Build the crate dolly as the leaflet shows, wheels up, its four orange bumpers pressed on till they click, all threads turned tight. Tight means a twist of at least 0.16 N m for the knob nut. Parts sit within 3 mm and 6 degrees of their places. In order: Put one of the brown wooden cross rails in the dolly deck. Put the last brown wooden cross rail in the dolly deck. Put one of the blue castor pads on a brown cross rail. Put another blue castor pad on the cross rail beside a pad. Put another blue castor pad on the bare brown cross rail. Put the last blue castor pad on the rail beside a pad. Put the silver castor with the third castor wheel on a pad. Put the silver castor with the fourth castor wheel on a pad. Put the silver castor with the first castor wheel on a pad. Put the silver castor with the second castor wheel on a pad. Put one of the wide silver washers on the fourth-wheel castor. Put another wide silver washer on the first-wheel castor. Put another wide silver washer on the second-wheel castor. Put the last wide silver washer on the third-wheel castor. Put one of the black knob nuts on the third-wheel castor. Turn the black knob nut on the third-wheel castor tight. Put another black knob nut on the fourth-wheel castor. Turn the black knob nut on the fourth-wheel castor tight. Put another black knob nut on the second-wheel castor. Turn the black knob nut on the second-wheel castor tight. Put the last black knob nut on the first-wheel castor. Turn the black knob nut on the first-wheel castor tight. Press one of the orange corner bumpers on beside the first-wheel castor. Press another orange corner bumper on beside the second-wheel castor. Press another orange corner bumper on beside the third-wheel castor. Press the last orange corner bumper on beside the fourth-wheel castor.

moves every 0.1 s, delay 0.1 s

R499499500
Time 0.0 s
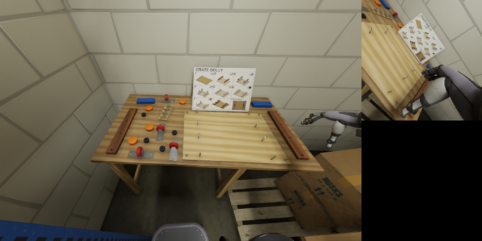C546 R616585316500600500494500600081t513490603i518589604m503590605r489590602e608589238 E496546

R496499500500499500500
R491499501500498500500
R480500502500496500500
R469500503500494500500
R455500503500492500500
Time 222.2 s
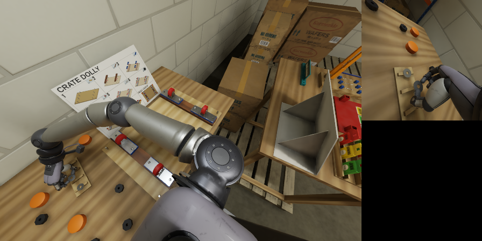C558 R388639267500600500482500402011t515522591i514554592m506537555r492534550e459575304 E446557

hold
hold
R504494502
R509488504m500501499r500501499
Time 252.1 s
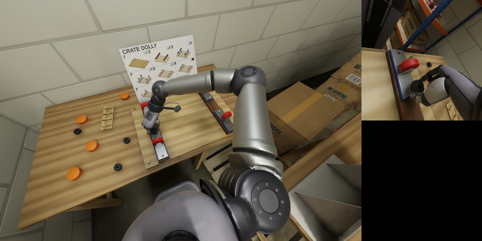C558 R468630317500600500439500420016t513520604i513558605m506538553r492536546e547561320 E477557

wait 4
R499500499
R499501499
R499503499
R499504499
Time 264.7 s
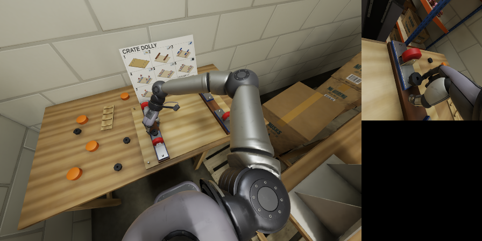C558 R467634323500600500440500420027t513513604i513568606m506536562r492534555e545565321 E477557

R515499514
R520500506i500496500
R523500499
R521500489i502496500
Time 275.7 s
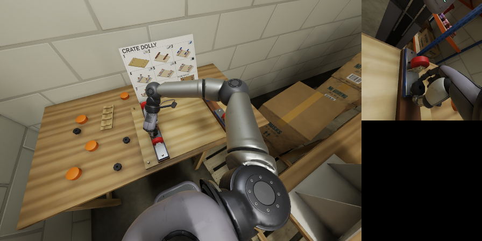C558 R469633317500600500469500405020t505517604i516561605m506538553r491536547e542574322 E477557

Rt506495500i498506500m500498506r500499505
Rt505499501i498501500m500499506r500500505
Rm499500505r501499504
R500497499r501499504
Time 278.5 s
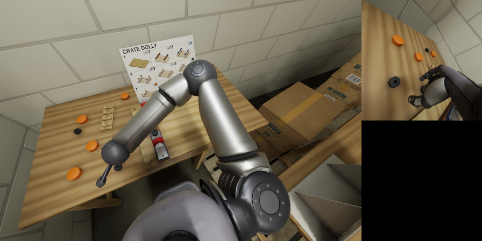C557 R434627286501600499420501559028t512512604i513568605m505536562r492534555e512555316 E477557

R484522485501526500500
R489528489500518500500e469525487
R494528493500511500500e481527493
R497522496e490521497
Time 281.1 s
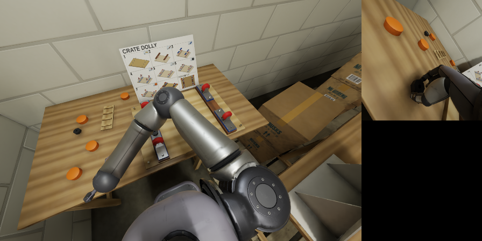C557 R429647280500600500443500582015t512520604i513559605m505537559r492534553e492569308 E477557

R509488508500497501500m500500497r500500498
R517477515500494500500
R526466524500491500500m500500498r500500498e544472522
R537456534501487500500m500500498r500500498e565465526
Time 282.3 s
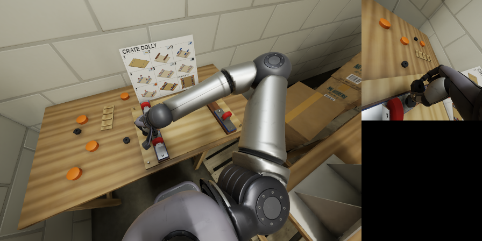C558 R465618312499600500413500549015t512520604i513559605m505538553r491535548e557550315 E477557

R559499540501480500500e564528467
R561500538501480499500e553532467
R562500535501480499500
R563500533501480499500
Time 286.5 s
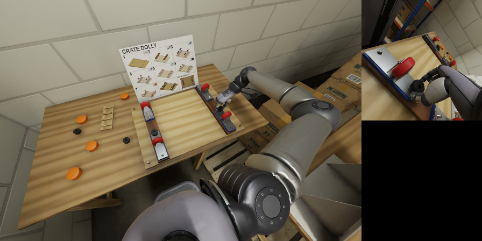C557 R553633353499600500408500461017t513519604i512559605m505538553r491536547e589570296 E477557

Rt501500500i500501500
Rt500499500i500502500
Rt500498500i500503500
Rt500497500i500504500
Rt500495500i500505500m500499502r500499502
Rm500500505r500498505
Rm500500505r501498506
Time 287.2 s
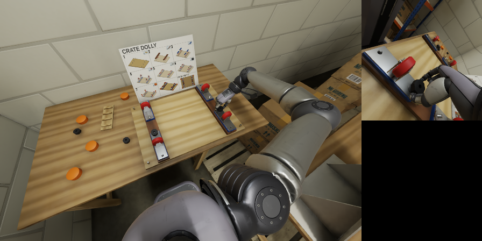C558 R553633353500600500408500461022t513516604i512564605m505537553r491536547e589570296 E477557

Rm500500505r500499505
Ri501500500m500500505r500500504
R501498500m500499504
R503498501500500499500t499500500r500500502
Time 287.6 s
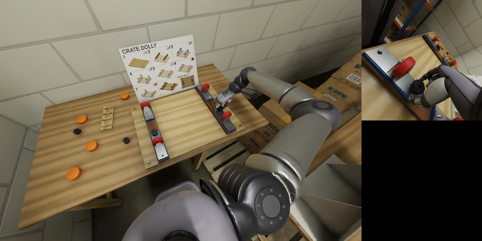C558 R553633353500600500408500461026t513513604i512566605m505537560r491534554e589570296 E477557

R504497506m500500501
R503498512
R503499516
R507500517
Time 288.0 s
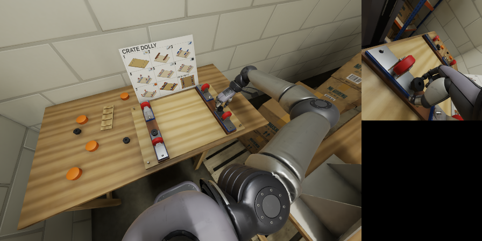C557 R554633355500600500408500461026t512513604i513567605m505537562r491534555e587570298 E477557

R513500514
R518499507i500497500
R520499499i500495500
R519499491
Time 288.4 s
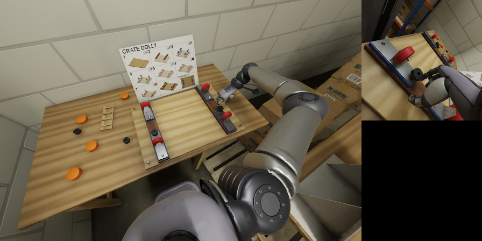C558 R558633360500600500408500461027t512513604i512569605m505537562r491534555e584569302 E477557

R515499484i502493500
R510500477
R500500475
R491501478i501504500
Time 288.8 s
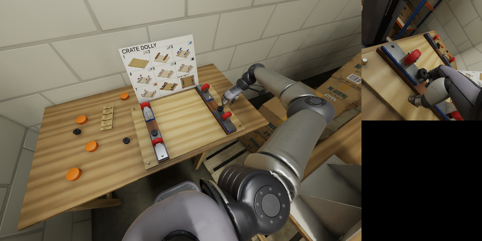C558 R563632357500600500408500462022t512513604i512559605m505537562r491534555e587570298 E477557

R484501484i501506500
R480501491i500509501
R478501499i499510501
R479500507i499510501
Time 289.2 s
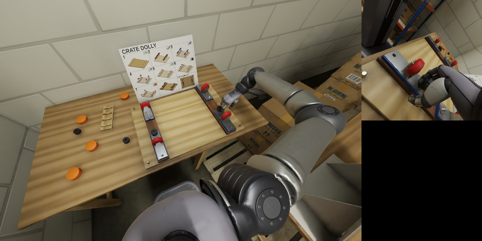C557 R560633352500600500408500461022t512513604i514560605m505537562r491534555e591571293 E477557

R483500514i498509500
R489500519
R498500519i498500500e486500517
R506499517i499497500e487500514
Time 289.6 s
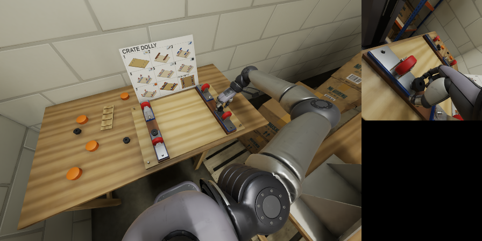C558 R555633355500600500408500461027t512513604i513570605m505537562r491534555e588569298 E477557

R512499512i500496500e491502509
R517499507
R519499500i501495500
R519499492i501493500
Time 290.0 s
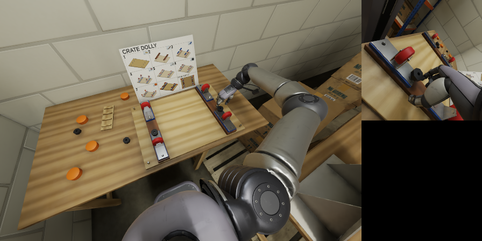C558 R558633360500600500408500461028t512513604i511571605m505537562r491534555e584570302 E477557

R516500484i502492500
R510500477i503494500
R501500475
R492500478i502504501
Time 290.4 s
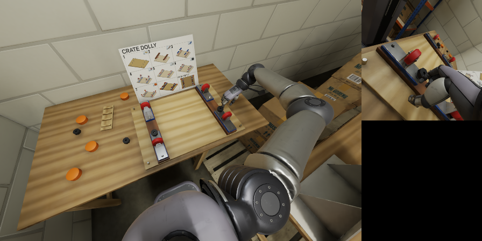C558 R563633357500600500408500461023t512513604i512560605m505537562r491534555e587571298 E477557

R485501484i501506501
R480501490i500508501
R478501499i499509501
R478500507i499509500
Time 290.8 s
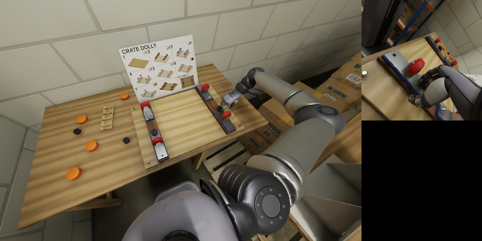C557 R560633352500600500408500461023t512513604i515560605m505537562r491534555e591572293 E477557

R483499514
R489500519i498504500
R498500519i498500500
R506499517i498497500
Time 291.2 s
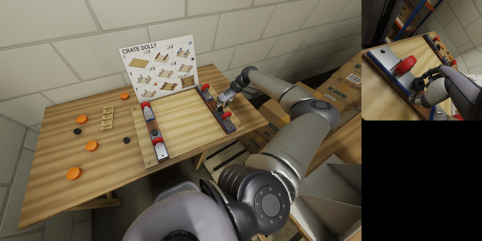C558 R555633355500600500408500461027t512513604i514569605m505537562r491534555e588570298 E477557

R513499512i499496500
R517499507
R519500499i501496500
R519500492i501496500
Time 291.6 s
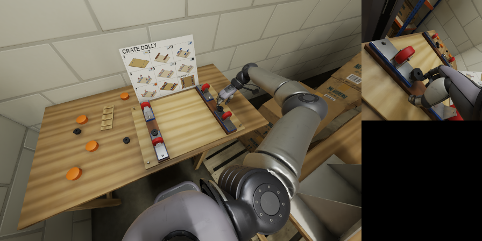C558 R558633360500600500408500461027t512513604i511569606m505537562r491534555e584570302 E477557

R515500484i502494500
R510500477i503495500
R501500474
R492501477i502505500
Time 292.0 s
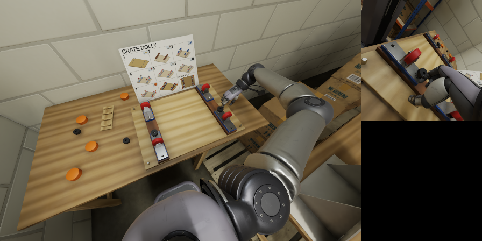C558 R563633357500600500408500462022t512513604i512559605m505537562r491534555e587570298 E477557

R484501484i501507500
R479501491i500508500
R478500500i499509500
R479499507i499507501
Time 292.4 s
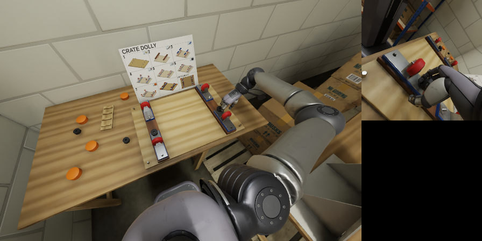C557 R560633352500600500408500461023t512513604i515562605m505537562r491534555e591572293 E477557

R482499509i498506501
R485500506
R490501501i498499500
R494500498i499497500
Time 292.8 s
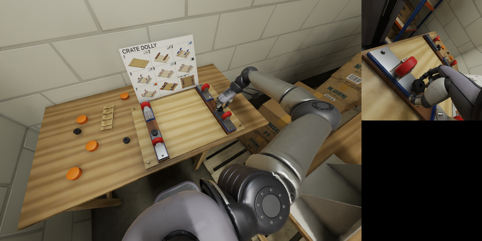C558 R554633354500600500408500461027t512513604i513569606m505537562r491534555e589570296 E477557

hold
Ri500497500
hold
hold
hold
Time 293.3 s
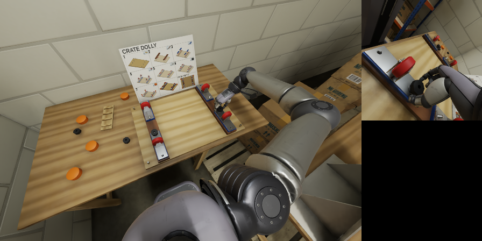C558 R553633353500600500408500461026t512513604i512566606m505537562r491534555e589570296 E477557

R502498500
R505498502
R505498509501501500500
R503499516
R505499519
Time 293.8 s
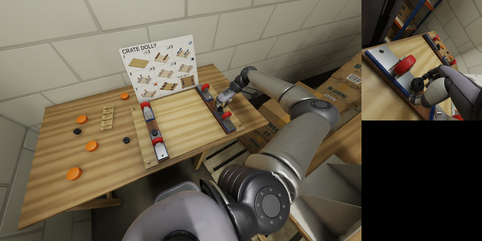C557 R554633355500600500408500461026t512513604i512567606m505537562r491534555e588570297 E477557

R511499518500500500500
R517499511
R521499504i501497499
R520500495
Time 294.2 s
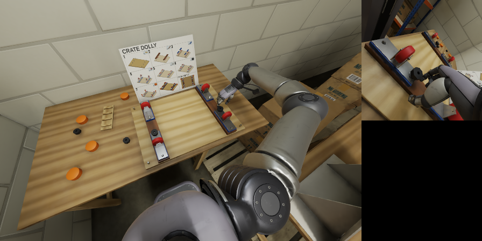C558 R558633361500600500408500461026t512513604i512567606m505537562r491534555e584569301 E477557

R518500487
R512500480
R505500475
R495500476i501503501
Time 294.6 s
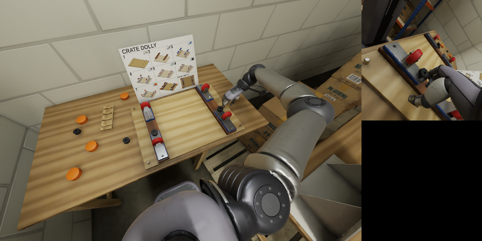C558 R564633357500600500408500462023t512513604i512561604m505537562r491534555e586570299 E477557

R487500479
R480500487i500505501
R477499494i500504501
R477499504
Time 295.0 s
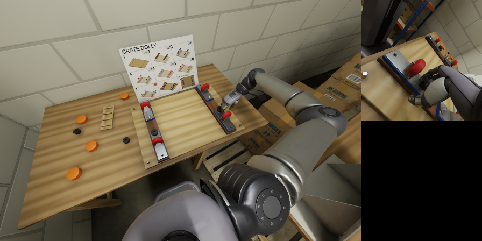C557 R560633351500600500408500461024t512513604i514563605m505537562r491534555e591572293 E477557

R479499512i499505500
R485499518
R493500522
R503500521i499499500
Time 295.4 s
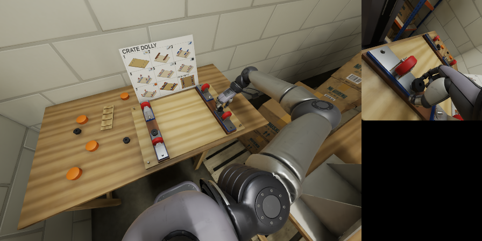C558 R554633355500600500408500461027t512513604i513568605m505537562r491534555e589570296 E477557

R511500517i499498500
R517499511
R520499504i500497500
R521499495
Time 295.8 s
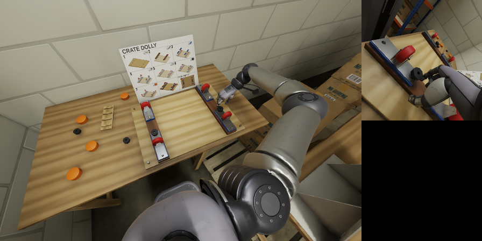C558 R558633361500600500408500461027t512513604i512568605m505537562r491534555e584569302 E477557

R518499487i501496500
R513500480i502496500
R505500475
R495500475i502502500
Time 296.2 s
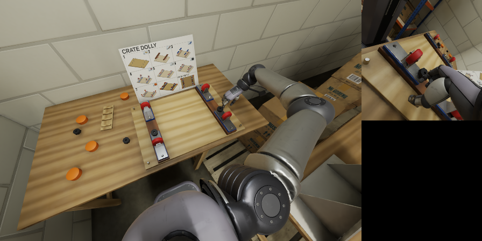C558 R564633357500600500408500462024t512513604i512562605m505537562r491534555e586570299 E477557

R487500479i501504500
R480500487i500504500
R478499495i499503500
R478499504i499503500
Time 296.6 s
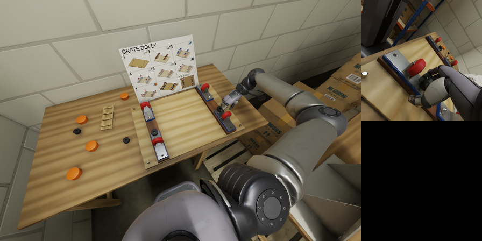C557 R560633351500600500408500461025t512513604i514564605m505537562r491534555e591572293 E477557

R480499511i499503500
R486499518
R493500522e484497519
R503500521
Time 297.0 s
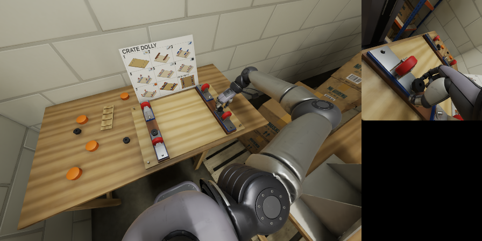C557 R554633355500600500408500461026t512513604i513568605m505537562r491534555e589570296 E477557

R511500518i499498500
R517499511i500498500
R520499504i500497500
R521499495
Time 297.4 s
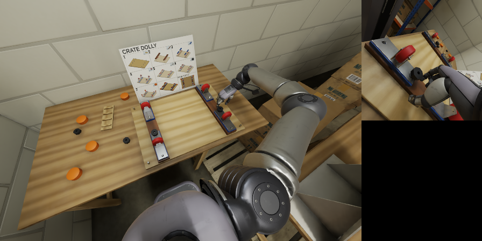C558 R558634361500600500408500461026t512513604i512568605m505537562r491534555e584570302 E477557

R519500487i501497500
R513500480
R505500475i502499501
R495500475i502502501
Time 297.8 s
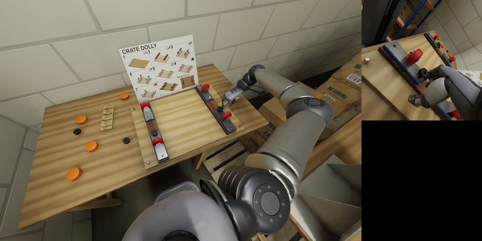C558 R564634357500600500408500462024t512513604i512562605m505537562r491534555e586571298 E477557

R487501479i501504501
R480500487i500505500
R478500495
R477499504i499503500
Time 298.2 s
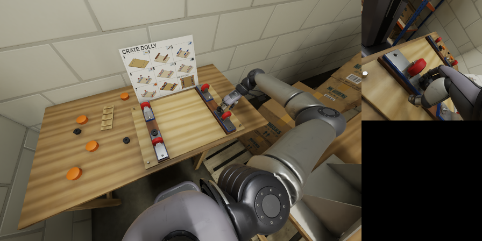C557 R560634351500600500408500461025t512513604i514564606m505537562r491534555e591572293 E477557

R480499509
R484499509
R489499505i498500500
Ri499499500
